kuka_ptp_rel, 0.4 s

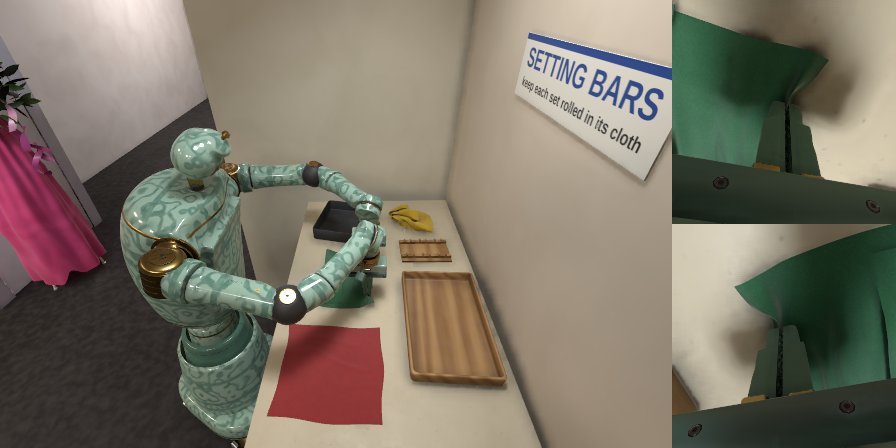R joints 91 14 -73 71 117 -123 8, 598 -78 20, -1 0 -100, -100 4 1, 2. L joints 102 13 -93 66 -122 105 109, 606 66 20, -1 -1 -100, 100 -3 -1, 2. Torso joints 224. Base. Camera 577 -815 786, -7 82 -57, 100 5 -5

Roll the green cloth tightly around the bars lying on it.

R: PTP_REL {A1 3.58, A2 0.66, A3 -1.06, A4 0.87, A5 7.42, A6 -3.39, A7 3.50}
R: GRIP(2.8)
L: PTP_REL {A1 3.07, A2 0.16, A3 -0.14, A4 0.41, A5 2.11, A6 4.33, A7 -2.01}
L: GRIP(2.8)
